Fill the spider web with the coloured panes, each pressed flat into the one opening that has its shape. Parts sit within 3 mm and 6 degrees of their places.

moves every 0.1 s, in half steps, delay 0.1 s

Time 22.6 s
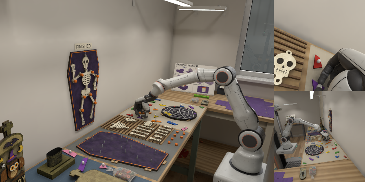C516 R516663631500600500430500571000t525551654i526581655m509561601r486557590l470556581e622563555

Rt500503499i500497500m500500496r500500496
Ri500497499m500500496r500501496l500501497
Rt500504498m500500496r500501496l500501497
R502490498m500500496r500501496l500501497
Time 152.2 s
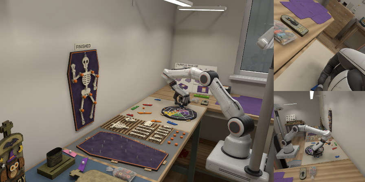C516 R600662700501600500593499464000t524552653i526582656m509563593r486559584l469558576e623583622

R502486500
R502474498500498502500t500502499i500498499
R499462494500494502500
R499456488500486500500
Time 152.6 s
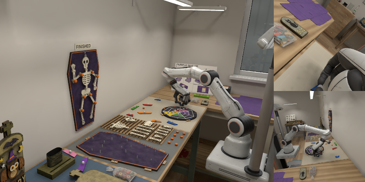C516 R600659700500600500594500465000t524552654i526582656m509563594r486559584l470558576e624582621

R498458478500470498500i500498499m500500499r500501499l500500499
R495468468500452500500t501502500
R493482461500438500500t501503500i501497499m500500498r500501498
R494492456502432500500t501503499m500501498r499501498l501501498
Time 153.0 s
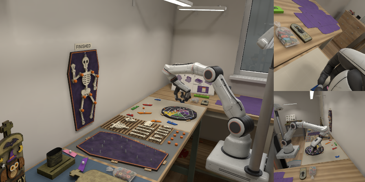C516 R599651695500600500600500492000t525552654i526581656m509563593r486560583l469558575e626573613

R494498452502430500500m500501497r499501497
R494498454502430500500t500504499i500496499l500501498
R492498455500428500500m500500498r500501498
R494496454500430500500
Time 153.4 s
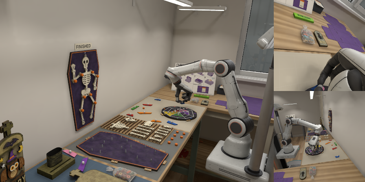C516 R598651686500600500590500544000t525553654i526581656m509564590r485560580l469559573e635559594

R494496454502430500500i501496498
R494496452502430502500
R494496454500430502500
R496498454500430502500
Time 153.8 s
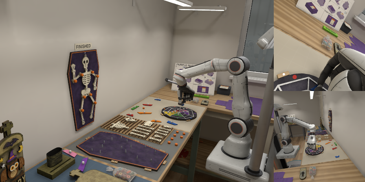C516 R596651676500600500554500584000t525553654i526581656m509564589r486561580l469559573e649552578

R496498456500432502500
R494498456500430502500
R494496458500432502500
R496496460500434502500
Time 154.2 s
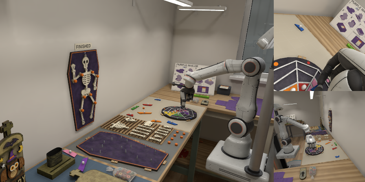C516 R595651666500600500504500600000t525553654i526581656m509564589r486561580l469559573e662550563

R497498464500442502500
R495498468498448502500
R496498472498454502500
R498500476498458502500
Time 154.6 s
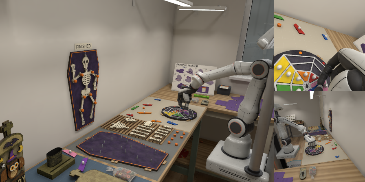C516 R594651658501600500462500593000t525553654i526581656m509564589r486561580l469559573e670551554

R498504476498458502500
R498510476498460502500
R496512478498464502500
R497510484498474502500
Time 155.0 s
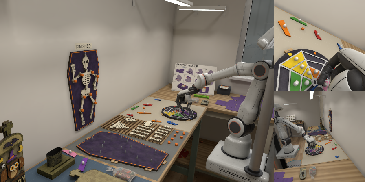C516 R593653653501600500436500577000t525553654i526581656m509564589r486561580l469559573e671552550

R497506492498484502500
R500502498
R500500500
hold
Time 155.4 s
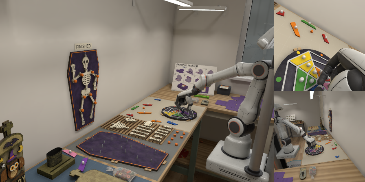C516 R593654651500600500428500570000t525553654i526581656m509564589r486561580l469559573e670552550

hold
hold
Rt501505498
R500500500
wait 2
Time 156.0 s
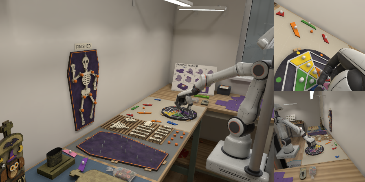C516 R593654651500600499429500570000t525553654i526581656m509564589r486561580l469559573e670552550

R500508500
R500516500
R502522500
R502520500
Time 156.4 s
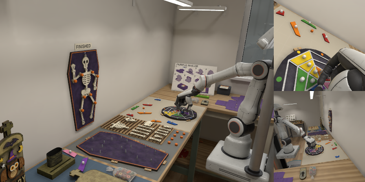C516 R593656651500600499429500570000t525553654i526581656m509564589r486561580l469559573e670552551

R500516500
R500512498
R500512500
R500514500
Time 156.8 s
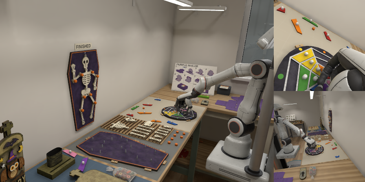C516 R593660651500600499429501570000t525553654i526581656m509564589r486561580l469559573e669551552

R502512500500500498500
hold
hold
R502502498
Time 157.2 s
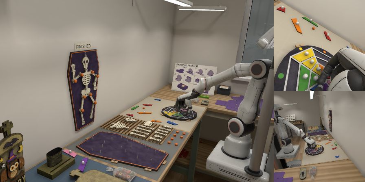C516 R593660651500600500429500570000t525552654i526581655m509564589r486561580l469559573e669551552

R502494498
R500492502
hold
hold
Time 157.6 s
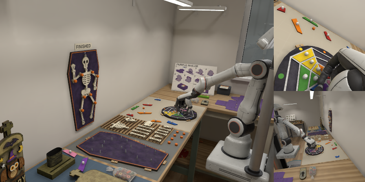C516 R593659651500600499429501570000t525553654i526581656m509564589r486561580l469559573e669551552

R500502500
R500504500
R502508500
R502512500
